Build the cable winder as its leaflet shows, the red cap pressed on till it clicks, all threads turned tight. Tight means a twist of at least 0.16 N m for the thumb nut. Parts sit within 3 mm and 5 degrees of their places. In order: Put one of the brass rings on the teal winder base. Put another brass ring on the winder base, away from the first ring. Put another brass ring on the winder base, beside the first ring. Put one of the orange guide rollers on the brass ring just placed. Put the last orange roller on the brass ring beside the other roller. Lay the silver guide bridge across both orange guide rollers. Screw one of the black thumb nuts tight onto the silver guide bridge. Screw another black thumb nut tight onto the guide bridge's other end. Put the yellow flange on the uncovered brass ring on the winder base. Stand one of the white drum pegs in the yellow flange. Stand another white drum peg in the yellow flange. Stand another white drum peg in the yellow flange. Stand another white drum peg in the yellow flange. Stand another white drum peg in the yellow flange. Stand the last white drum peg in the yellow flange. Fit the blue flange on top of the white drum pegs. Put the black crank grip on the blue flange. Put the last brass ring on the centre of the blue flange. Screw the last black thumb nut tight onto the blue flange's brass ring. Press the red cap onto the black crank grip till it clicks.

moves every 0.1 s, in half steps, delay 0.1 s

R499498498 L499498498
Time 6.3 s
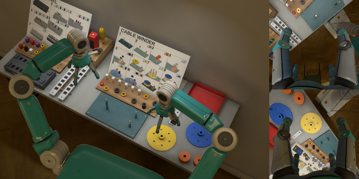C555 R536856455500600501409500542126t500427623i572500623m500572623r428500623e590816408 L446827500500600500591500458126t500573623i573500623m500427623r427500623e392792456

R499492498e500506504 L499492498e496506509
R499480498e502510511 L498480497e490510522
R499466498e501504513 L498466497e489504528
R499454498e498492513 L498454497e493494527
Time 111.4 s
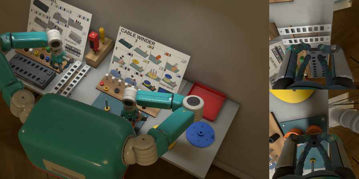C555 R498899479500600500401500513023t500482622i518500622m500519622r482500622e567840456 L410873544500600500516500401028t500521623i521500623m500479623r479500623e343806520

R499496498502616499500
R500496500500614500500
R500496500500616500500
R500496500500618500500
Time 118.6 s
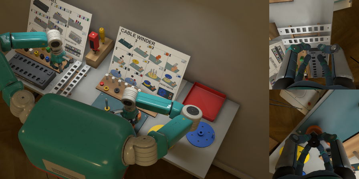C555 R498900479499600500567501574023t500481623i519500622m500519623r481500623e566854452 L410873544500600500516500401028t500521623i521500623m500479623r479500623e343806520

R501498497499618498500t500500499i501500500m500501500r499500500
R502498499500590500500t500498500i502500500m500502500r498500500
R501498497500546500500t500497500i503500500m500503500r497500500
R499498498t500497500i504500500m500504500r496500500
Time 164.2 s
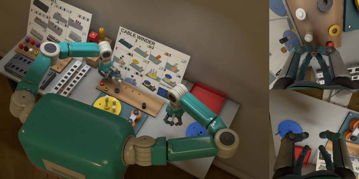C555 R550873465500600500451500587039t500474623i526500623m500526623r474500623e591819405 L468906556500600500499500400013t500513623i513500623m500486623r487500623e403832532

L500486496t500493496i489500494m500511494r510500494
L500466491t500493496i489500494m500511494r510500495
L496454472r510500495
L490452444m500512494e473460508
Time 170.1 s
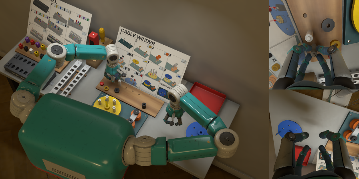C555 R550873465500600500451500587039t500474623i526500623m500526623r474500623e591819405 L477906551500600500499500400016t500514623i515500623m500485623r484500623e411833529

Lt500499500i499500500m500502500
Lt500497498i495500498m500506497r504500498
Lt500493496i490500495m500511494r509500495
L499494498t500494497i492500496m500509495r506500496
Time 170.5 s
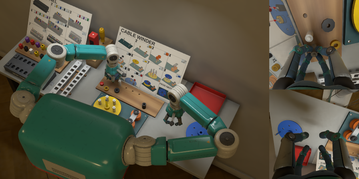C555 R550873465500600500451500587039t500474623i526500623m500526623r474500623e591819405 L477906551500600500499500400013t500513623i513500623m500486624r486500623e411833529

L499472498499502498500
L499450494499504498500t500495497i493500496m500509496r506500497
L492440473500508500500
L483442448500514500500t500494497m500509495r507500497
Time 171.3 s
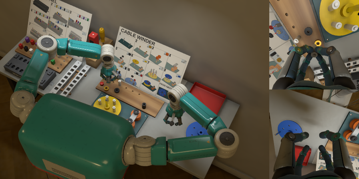C555 R550873465500600500451500587039t500474623i526500623m500526623r474500623e591819405 L470891532501600501482501402011t500512623i512500622m500487623r486500622e399819533

L464472397498526501500
L465474398498524501500i490500495
L468482404498520501500
L471496411500516500500
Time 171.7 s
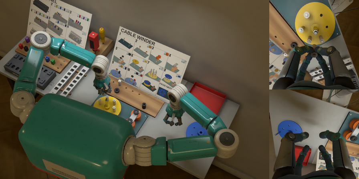C555 R550873465500600500451500587039t500474623i526500623m500526623r474500623e591819405 L462886510500600500464500407011t500512622i512500622m500487623r487500622e396815533

L481524440500512500500
L490552469498510501500
L496564489
L498556496
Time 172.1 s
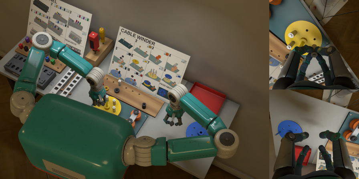C555 R550873465500600500451500587039t500474623i526500623m500526623r474500623e591819405 L459893499500600500456500410011t500512622i512500622m500487623r487500622e398821533

L499534498
L499510498
hold
hold
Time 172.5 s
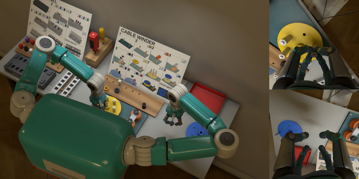C555 R550873465500600500451500587039t500474623i526500623m500526623r474500623e591819405 L459899499500600500456500410011t500512622i512500622m500487623r487500622e398824533

L500500500
L500504500
L500506500
L500506500
L500508500
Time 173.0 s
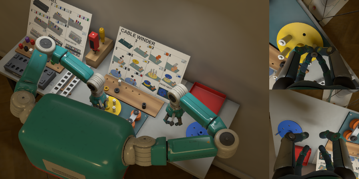C555 R550873465500600500451500587039t500474623i526500623m500526623r474500623e591819405 L459901500500600499456499410011t500512622i512500622m500487623r487500622e399825533

L500508500
L499506498
L499500498
hold
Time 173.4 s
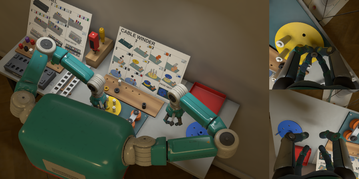C555 R550873465500600500451500587039t500474623i526500623m500526623r474500623e591819405 L459903500500600500456499410011t500512622i512500622m500487623r487500622e399826533

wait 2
L499498498t500496498i495500498m500507497r505500498
L499500498t500499500i499500500m500501500r501500500
Lt500502500i501500500m500498500r498500500
L500496500t500503500i503500500m500497500r497500500
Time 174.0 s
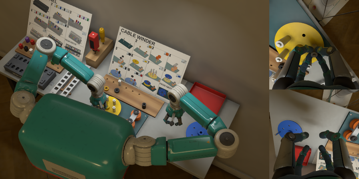C555 R550873465500600500451500587039t500474623i526500623m500526623r474500623e591819405 L459903500500600500456500410013t500512623i512500623m500486623r486500622e399826533

Lt500504499i504500499m500496499r496500499
L500492500t500506500i506500500m500494500r494500500
L499474498i506500500
L499450498t500504501i505500501r497500501
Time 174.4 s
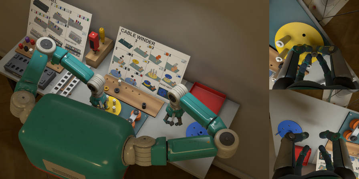C555 R550873465500600500451500587039t500474623i526500623m500526623r474500623e591819405 L459902500500600499456499410022t500518622i517500622m500482623r481500622e398825533

L499430498r499500501
L503418501e492442498
Re500496500 L511434517
L521458534
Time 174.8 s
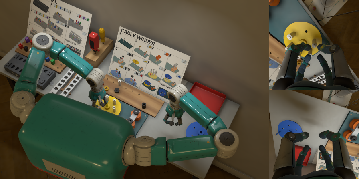C555 R550873464500600500451500587039t500474623i526500623m500526623r474500623e591819405 L459887500500600500456500410027t500520623i520500623m500480623r479500623e397814533

L535486559
L542510577
L549518585
L550522587502500499500
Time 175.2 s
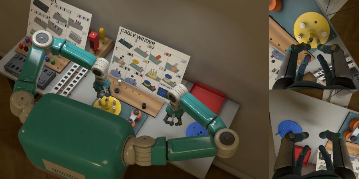C555 R550873465500600500451500587039t500474623i526500623m500526623r474500623e591818405 L467885514500600499456499410027t500520623i520500623m500479623r479500623e400816532

L549522585
L547524586
L549526585
L545530578
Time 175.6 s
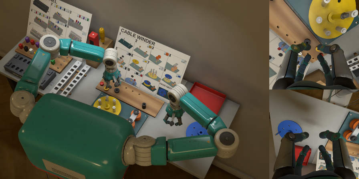C555 R550873465500600500451500587039t500474623i526500623m500526623r474500623e591818405 L479891534500600499456499410027t500520623i520500623m500479623r479500623e410823530

L535532559
L520532537
L510522518
hold
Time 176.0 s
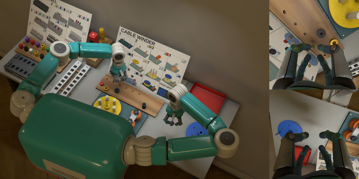C555 R550873465500600500451500587039t500474623i526500623m500526623r474500623e591818405 L485898545500600499456499410027t500520623i520500623m500479623r479500623e417829527

hold
hold
L499512498
L499528498t500496500i497500500m500504500r504500500
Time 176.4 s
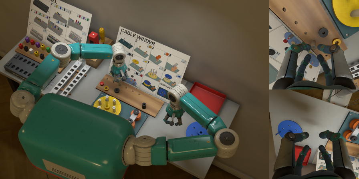C555 R550873465500600500451500587039t500474623i526500623m500526623r474500623e591818405 L486899545500600500456500410027t500520623i520500623m500479623r479500623e417830527

L499534498t500495500i496500500m500505500
L499530498t500495500i496500500r504500500
L499516498t500495500i496500500m500505500r505500500
Lt500496500i496500500m500505500r505500500
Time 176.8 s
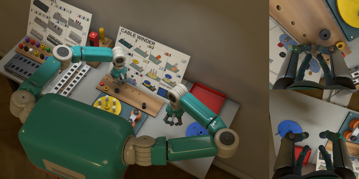C555 R550873465500600500451500587039t500474623i526500623m500526623r474500623e591818405 L486906545500600500456500410019t500515623i517500623m500484623r483500623e418833526

Li495500500r505500500
Lt500498499i497500499m500503499r503500499
Lt500494497i493500497m500508496r507500497
Lt500491495i489500494m500513493r511500494
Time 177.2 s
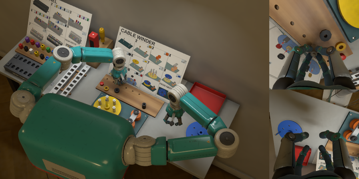C555 R550873465500600500451500587039t500474623i526500623m500526623r474500623e591818405 L486906545500600500456500410013t500513623i514500623m500486624r487500623e418833526

L499494498m500512493r510500494
L499472498500496500500m500512493r510500494
L500446496500490500500
L495428482500480500500i490500494
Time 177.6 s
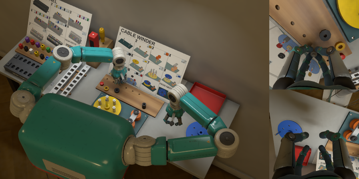C555 R550873465500600500451500587039t500474623i526500623m500526623r474500623e591818405 L485903545500600500458500409011t500512623i513500622m500487622r488500622e417830527

L489426463500472500500
L480432435500460500500
L472446412500452500500
L468456401501446502500
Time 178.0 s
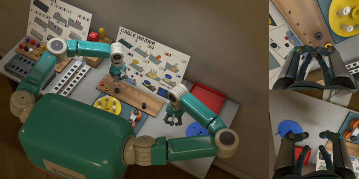C555 R550873465500600500451500587039t500474623i526500623m500526623r474500623e591818405 L482888535501600500482500402011t500512623i513500622m500488622r488500622e410820530

L466458397498440501500
L466460398498438501500
L465460396498438501500
L469464398500442500500e499460494
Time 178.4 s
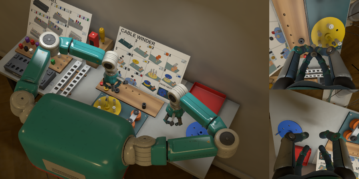C555 R550873465500600500451500587039t500474623i526500623m500526623r474500623e591818405 L475880513500600501525501403011t500512623i513500622m500488622r488500622e406812531

L469474403500446500500e509464491
L477502428498458501500
L486532458498468501500
L494568481498470501500
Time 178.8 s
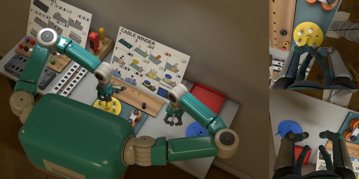C555 R550873464500600500451500587039t500474623i526500623m500526623r474500623e591818405 L469878495500600501558500418011t500512623i513500622m500487622r488500622e408808529

L498590492498472501500
L499586498500484500500
L497568499
L499536498
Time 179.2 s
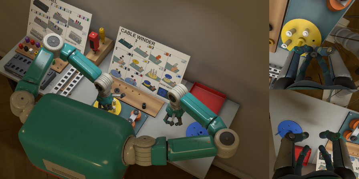C555 R550873465500600500451500587039t500474623i526500623m500526623r474500623e591818405 L468896494500600500570500428011t500512623i513500622m500488622r488500622e411820530

L499510498
hold
hold
hold
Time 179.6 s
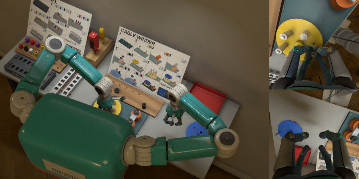C555 R550873465500600500451500587039t500474623i526500623m500526623r474500623e591818405 L468899494500600500570500428011t500512623i513500622m500488622r488500622e411821530

L500502500
L500506500
L499508498
L499508498
L499506498
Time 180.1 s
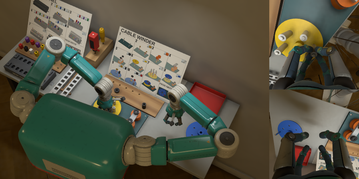C555 R550873465500600500451500587039t500474623i526500623m500526623r474500623e591818405 L468901494500600500569500428011t500512623i513500622m500488622r488500622e411822530

L500506500
hold
hold
hold
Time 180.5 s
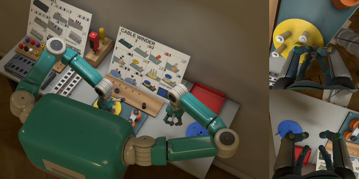C555 R550873465500600500451500587039t500474623i526500623m500526623r474500623e591818405 L468903494500600500570500428011t500512623i513500622m500488622r488500622e411823530

R521514500500498500500 L499498498t500496498i495500498m500506497r505500498
R542530502 Lt500499500i499500500m500501500r501500500
R566548505500496500500 Lt500502500i501500500m500499500r498500500
R584558507500494500500 Lt500503500i503500500m500497500r497500500
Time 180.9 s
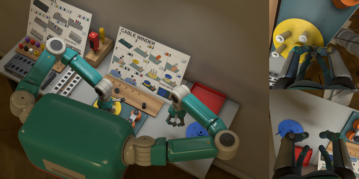C555 R556878465500600500450500587039t500474623i526500623m500526623r474500623e591820401 L468903494500600500570500428013t500512623i513500622m500486623r487500623e411823530

R591564507500494500500 L499496498t500504499i504500499m500496499r496500499
R590566505502494499500 L500492500t500506500i506500500m500494500r494500500
R588566506502494499500 L500472500
R585564506500494500500 L499452498t500505501i505500501m500495501r495500501
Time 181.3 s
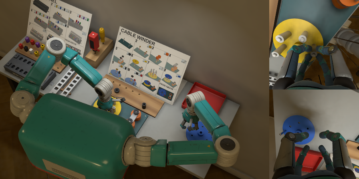C555 R576893467500600500446500584039t500474623i526500623m500526623r474500623e591824398 L468902494500600500570500428022t500517623i518500622m500482622r483500622e411821530

R569556505 L499432498500498500500t500507501i507500501m500493501r493500501
R548546503501498497500 L494422506500496500500t500506500r494500501e484444500
R523524501501498497500 L472432524500488500500e457448505
R506506499e500498504 L450450541500482500500m500498500r497500500
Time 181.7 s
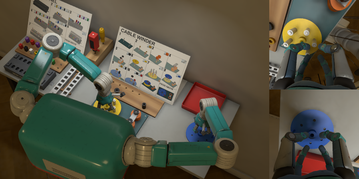C555 R589905468500600500444500583039t500474623i526500623m500526623r474500623e591830399 L467887495501600500571500430035t500524623i524500623m500476623r476500623e406811531

L431466556500474500500
L424474565500468500500
L422482566499464503500
L421480568499460503500
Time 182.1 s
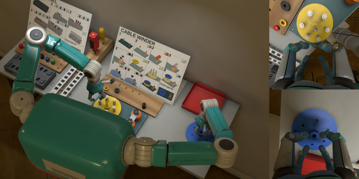C555 R590905468500600500444500583039t500474623i526500623m500526623r474500623e591829399 L452881508501600500585500447037t500525623i525500623m500475623r474500623e384806532

L422482566500460500500
L420482567500460500500
L420480567501462502500
L423480568501464502500
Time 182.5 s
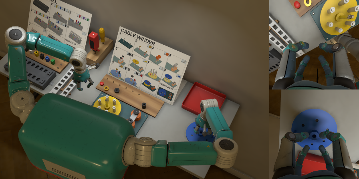C555 R590905468500600500444500583039t500474623i526500623m500526623r474500623e591829399 L435877523501600500597499474037t500525623i526500623m500475623r474500623e363805529

L422482566501468502500
L424482565500474500500e437488468
L438486553500484500500
L455488538500492500500
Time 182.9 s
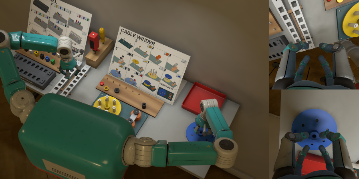C555 R590905468500600500444500583039t500474623i526500623m500526623r474500623e591828399 L418873538501600500600499497037t500525623i526500623m500475623r474500623e349803522

L474494519501496502500
L491496505
hold
hold
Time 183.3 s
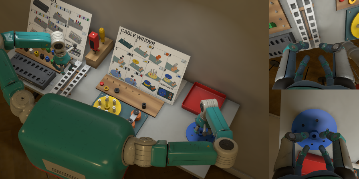C555 R590905468500600500444500583039t500474623i526500623m500526623r474500623e591828399 L415873541500600500600500499037t500525623i526500623m500475623r474500623e347803521

R500514500
R498532501t500503500i497500500m500497500r503500500
R500540500t500504500i496500500m500496500r509500500
R500534500
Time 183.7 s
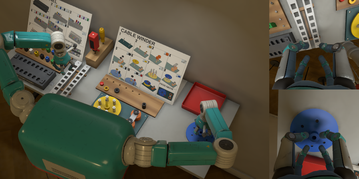C555 R590910469500600500444500583037t500475623i525500623m500526623r475500623e591832401 L415873541500600500600500499037t500525623i526500623m500475623r474500623e347803521

R499518498t500504500i496500500m500496500r504500500
R499506498t500504500i496500500m500496500r503500500
Rt500504500i496500500m500496500r499500500
Rt500503500i496500500m500496500
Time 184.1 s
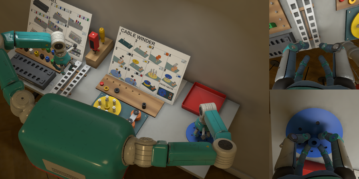C555 R590914469500600500444500583028t500480623i521500623m500521623r480500623e591833401 L415873541500600500600500499037t500525623i526500623m500475623r474500623e347803521

Rt500502499i496500498m500496498r505500498
Rt500505497i491500496m500492496r511500496
R499492498t500508496i487500494m500488494r514500494
R499472498500502500500i488500494m500489495
R497450499500504500500r511500495
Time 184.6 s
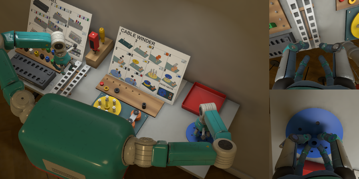C555 R589913469500600500444500583023t500481622i519500622m500518622r482500622e591832401 L415873541500600500600500499037t500525623i526500623m500475623r474500623e347803521

R481440506500506500500
R459440513500508500500t500508496i487500494m500488495r513500494
R432452521500512500500t500510495i485500492m500486493r515500492
R410466527500514500500t500511494i483500491m500485492r517500491
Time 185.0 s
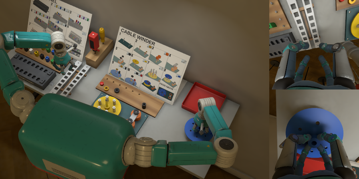C555 R583901471500600500449500586023t500482622i518500622m500518622r482500622e591828402 L415873541500600500600500499037t500525623i526500623m500475623r474500623e347803521

R400474530500514500500
R398478531500516500500t500511495
R397480532502518499500e493514561
R398480531500518500500e487516569
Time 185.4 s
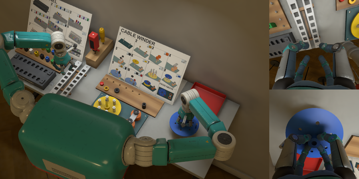C555 R562896477500600500459500591022t500482622i518500622m500518622r482500622e590832413 L415873541500600500600500499037t500525623i526500623m500475623r474500623e347803521

R398478531501518502500
R398478531501520502500
R396480530500520500500
R398480531500520500500
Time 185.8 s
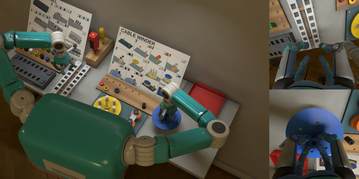C555 R539892484500600500472500596022t500482622i518500622m500518622r482500622e585837431 L415873541500600500600500499037t500525623i526500623m500475623r474500623e347803521

R398480531500520500500
R398480531500520500500 L499498498
R397478529500520500500
R396478530501518502500
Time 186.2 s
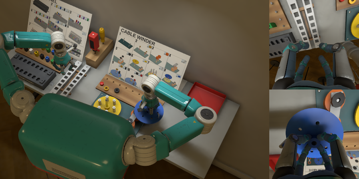C555 R514888492500600500489500599022t500482622i518500622m500518622r482500622e573840450 L415873541500600500600500499037t500525623i526500623m500475623r474500623e347803521

R397480529501518502500
R397480529500518500500
R396478530502516499500
R397478532502514499500
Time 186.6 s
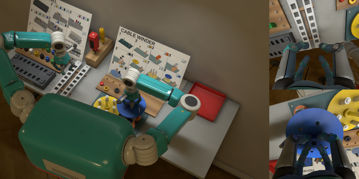C555 R494885498500600500500500600022t500482622i518500622m500518622r482500622e556840466 L415873541500600500600500499037t500525623i526500623m500475623r474500623e347803521

R400480530500512500500
R404486528501510502500
R423498522i484499492m501485493r517499491
R446508514
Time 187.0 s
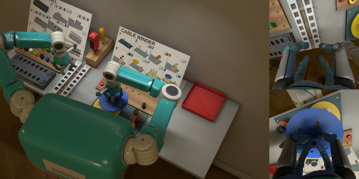C555 R473882504500600500509500600022t500482622i518500622m500518622r482500622e537839475 L415873541500600500600500499037t500525623i526500623m500475623r474500623e347803521

R472508506i484499492m501485493r517499491
R491500500500502500500i484499492m501485493r517499492
Ri484499492m501485493r517499492
Ri484499492m501485493r517499492
